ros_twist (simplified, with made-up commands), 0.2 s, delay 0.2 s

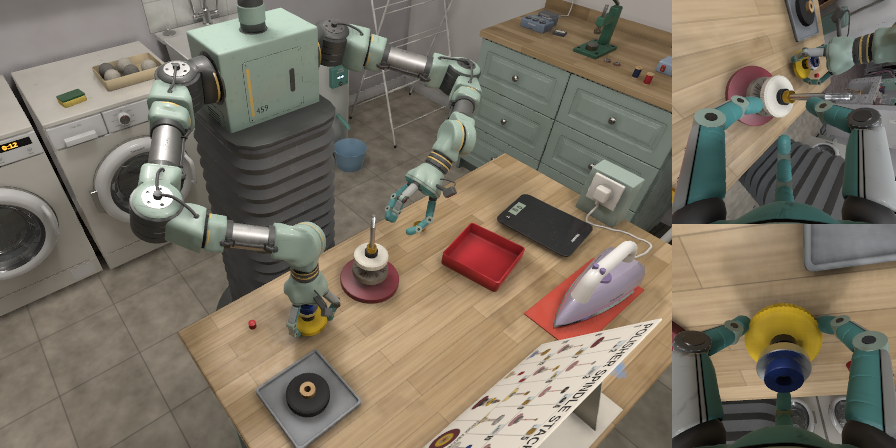R 510 -197 33, 0 0 -100, -58 -82 0, 81, tips 0 -49 146, 42 24 147, -42 24 147. L 500 78 173, 7 -76 -64, 18 -62 76, 56, tips 0 37 146, 31 -18 147, -31 -18 147. Base. Camera 1085 -547 941, -59 44 -68, 60 80 0

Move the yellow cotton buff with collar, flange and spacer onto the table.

right_twist: {linear: {x: 0.002, y: 0.000, z: -0.003}, angular: {x: 0.00, y: 0.00, z: 0.00}}
right_gripper: {position: 0.066}
right_thumb: {thumb_x: 0.000, thumb_y: 0.000, thumb_z: 0.000}
right_index: {index_x: 0.000, index_y: 0.000, index_z: 0.000}
right_middle: {middle_x: 0.000, middle_y: 0.000, middle_z: 0.000}
left_twist: {linear: {x: 0.000, y: 0.000, z: 0.000}, angular: {x: 0.00, y: 0.00, z: 0.00}}
left_gripper: {position: 0.056}
left_thumb: {thumb_x: 0.000, thumb_y: 0.000, thumb_z: 0.000}
left_index: {index_x: 0.000, index_y: 0.000, index_z: 0.000}
left_middle: {middle_x: 0.000, middle_y: 0.000, middle_z: 0.000}
cmd_vel: {linear: {x: 0.000, y: 0.000}, angular: {z: 0.00}}
